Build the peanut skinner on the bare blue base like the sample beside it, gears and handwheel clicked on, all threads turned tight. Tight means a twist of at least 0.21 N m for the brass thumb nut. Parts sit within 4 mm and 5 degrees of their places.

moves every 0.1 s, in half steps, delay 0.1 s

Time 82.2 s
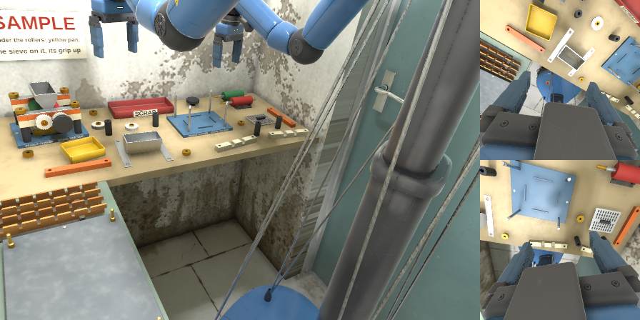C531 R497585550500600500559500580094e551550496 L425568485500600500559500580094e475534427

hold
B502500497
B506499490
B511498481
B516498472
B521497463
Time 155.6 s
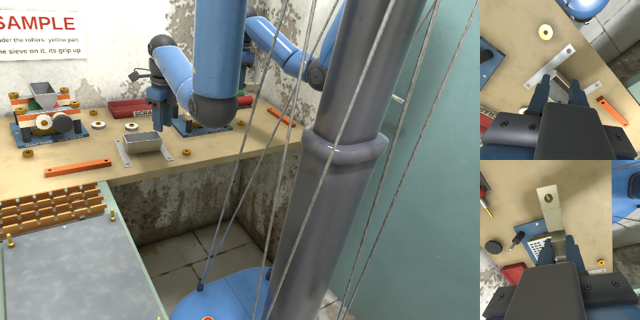C531 R509602544500600501544501410022e567567494 L455621489500600500459500409033e494569419

hold
B501501500
B507503500
B515506501
R497502502500498500500 B523509501
B528511501
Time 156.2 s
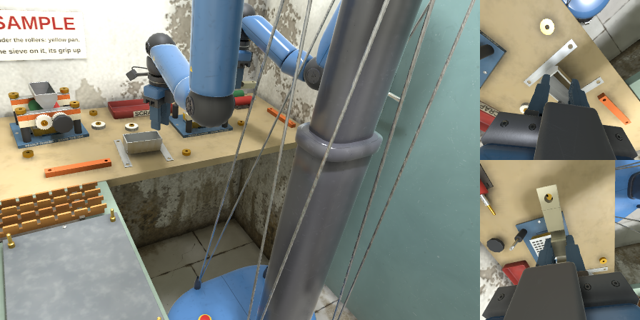C531 R506602546499600501544502410022e564567496 L452620491500600500459500409033e491569421

B532513501
B533513502
R500498500 B532513502
B529511501
B524509501
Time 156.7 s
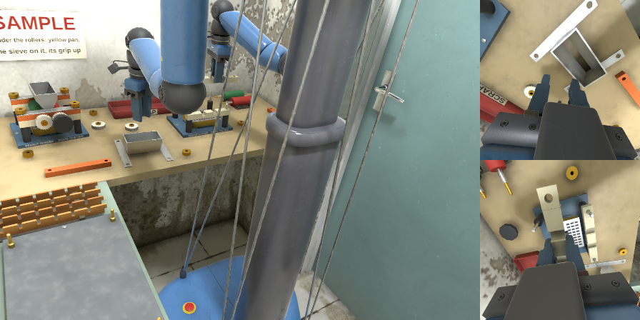C531 R488602558500600501545501411022e549567507 L435621502500600500460500409033e477569432

B517507501
B509504501
hold
hold
hold
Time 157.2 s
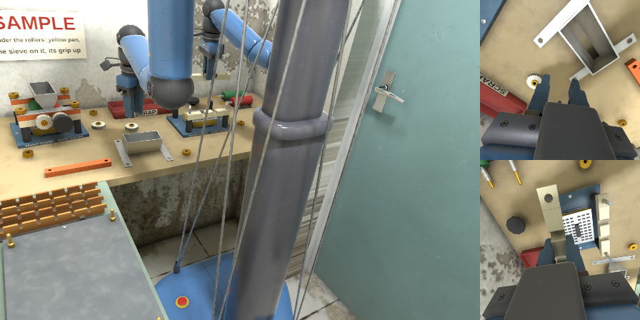C531 R483602563500600501545501411022e542567513 L430621506500600500460500408033e470569437

hold
hold
hold
R473512501499496498500 B500500500
R449522499499490498500
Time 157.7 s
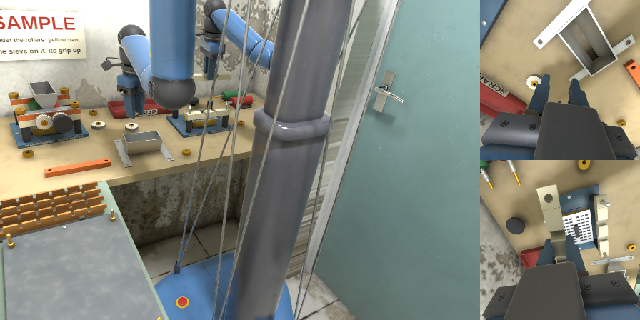C531 R482603562500600501546501411022e542567513 L430621506500600500460500408033e470569437

R445526497500490500500
R450528498500492500500
R466532498
R483532501498498501500
R494520499
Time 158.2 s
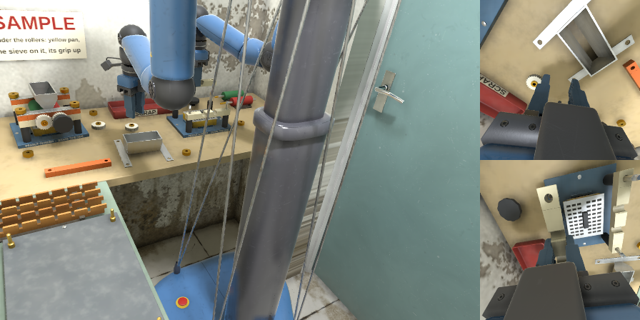C531 R470611562501600500552500414022e534565516 L430621506500600500460500408033e470569437

hold
hold
hold
hold
R500502500
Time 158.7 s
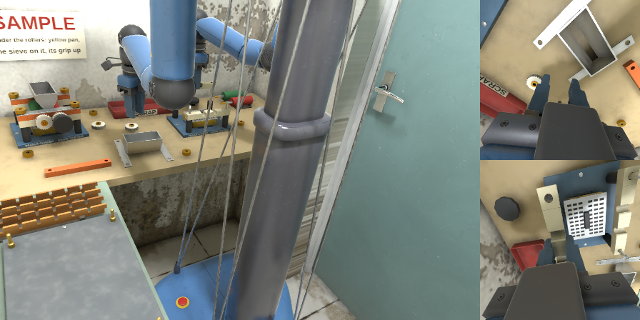C531 R470613562500600500552500415022e534565516 L430621506500600500460500408033e470569437

R502506499502500499500
R503508498
R502508499
R502508499
R500508500
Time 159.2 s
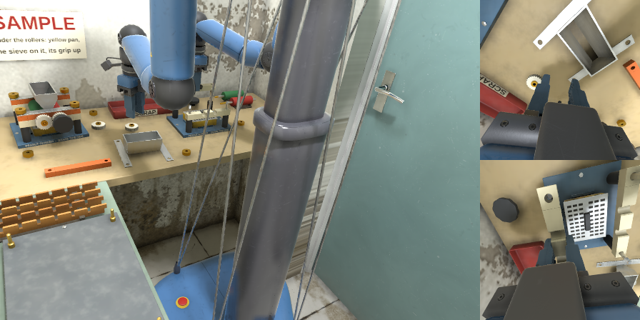C531 R470615561501600500552500415022e535565516 L430621506500600500460500408033e470569437

R500508500
R500508500
R500508500
R500508500
hold
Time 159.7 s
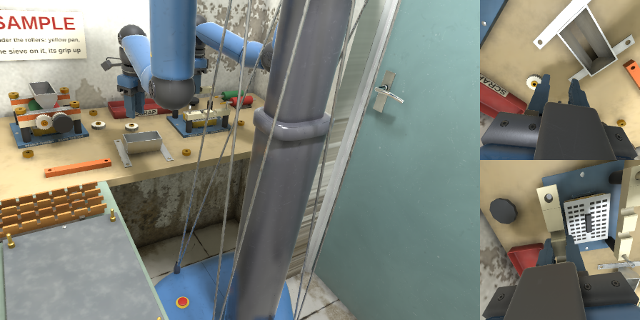C531 R470617561501600500552500415022e535565516 L430621506500600500460500408033e470569437

hold
hold
R502518499
R502536499
R500540500
R500534500
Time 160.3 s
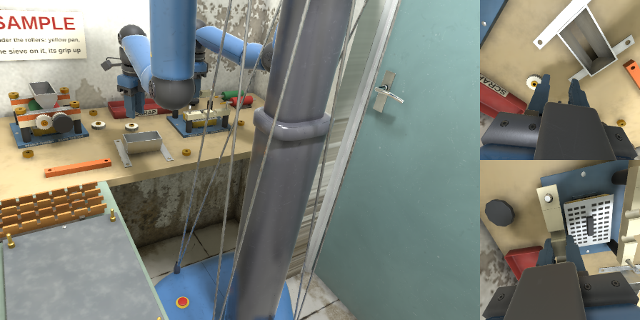C531 R470622561501600500552500415022e535565516 L430621506500600500460500408033e470569437

R500518500
hold
hold
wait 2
R500500500500500500511
hold
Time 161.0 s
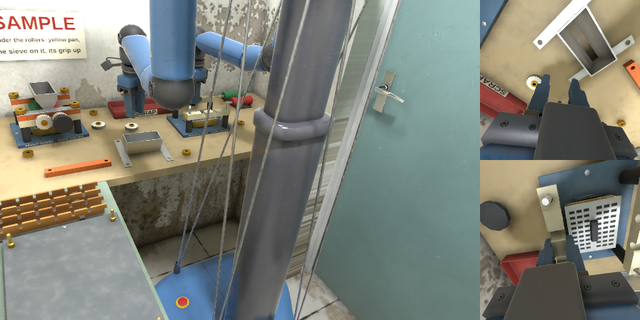C531 R470627561501600500552500415022e535565516 L430621506500600500460500408033e470569437

hold
hold
hold
hold
R501470502500496500500
R504440505500496500524
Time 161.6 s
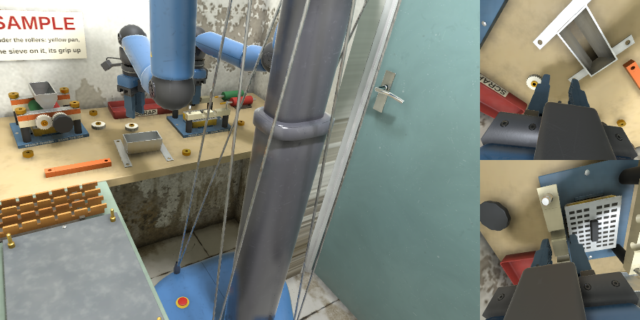C531 R470627561501600500552500415033e535565516 L430621506500600500460500408033e470569437

R511430514500496500500
R518432527
R527450542
R537472555500502500500
R545494569
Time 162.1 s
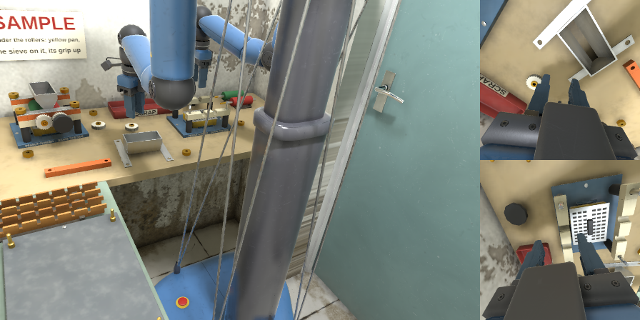C531 R474610567501600501555500416057e535564518 L430621506500600500460500408033e470569437

R551510580500502500500
R556522586
R557528587500500500500
R555530589500498500500
R556530586
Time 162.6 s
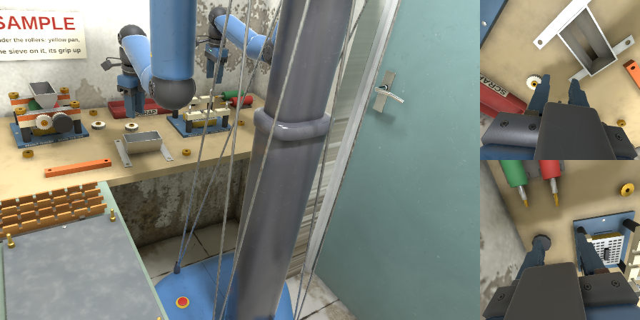C531 R488613590500600500553500415057e537562527 L430621506500600500460500408033e470569437

R557530587
R557530587503498500500
R553530583503500500500
R547532575
R530536550
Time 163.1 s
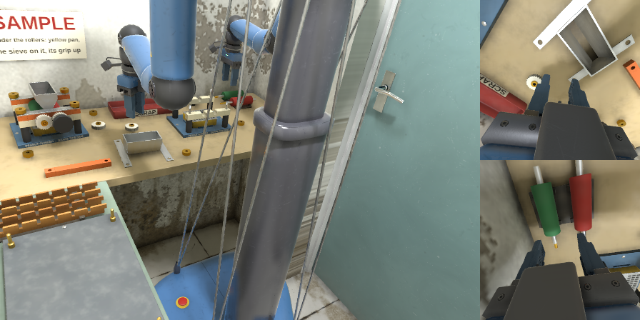C531 R504622614500600500554500416057e538556542 L430621506500600500460500408033e470569437

R514536522
R505522506
hold
hold
R499500498
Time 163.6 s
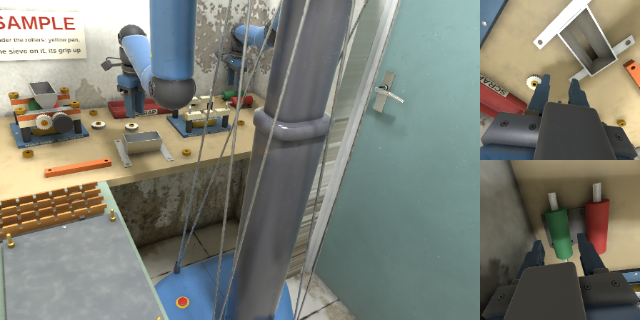C531 R508629621500600500554500416057e538552549 L430621506500600500460500408033e470569437

R499504498
R499520498
R499536498498500501500
R499542498
R500538500
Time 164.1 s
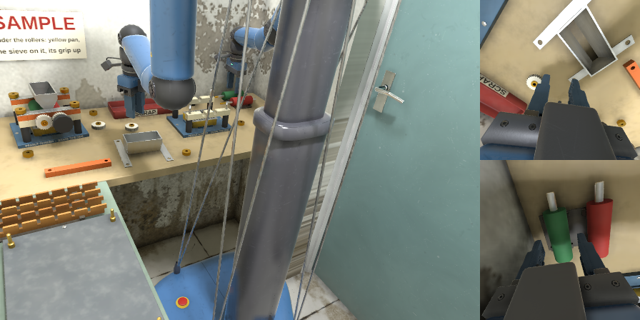C531 R508633621500600500554500416057e537551550 L430621506500600500460500408033e470569437

R500522500
hold
hold
R500498500500500500460
R500500500500500500460
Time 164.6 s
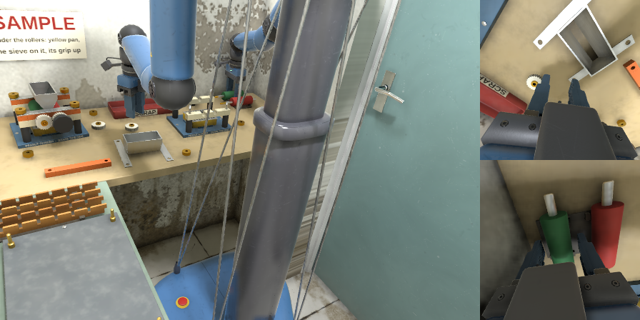C531 R508639620500600500554500416057e536549552 L430621506500600500460500408033e470569437

R500500500500500500460
R500500500500500500460
R500498500500500500463
hold
hold
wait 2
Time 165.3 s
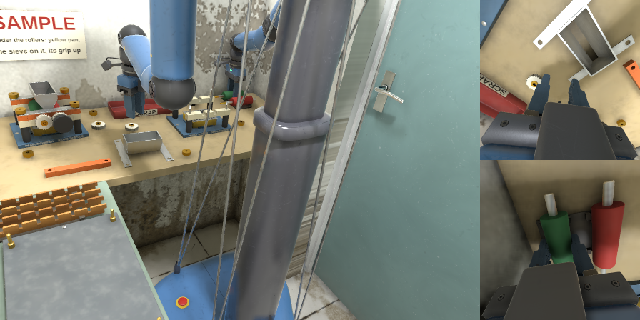C531 R508639621500600500554500416037e536549553 L430621506500600500460500408033e470569437

hold
hold
hold
R498498501
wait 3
R499474498
R494452495500496500500
R477442477500484500500
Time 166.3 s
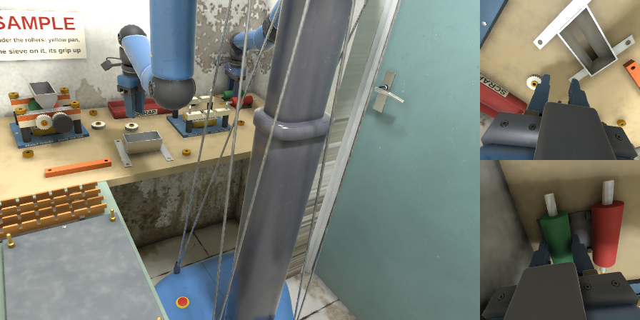C531 R508637621500600500554500416037e537550552 L430621506500600500460500408033e470569437

R460440458500474500500
R446440446499464498500
R438444439499456498500
R438450432500452500500
R440456425500450500500
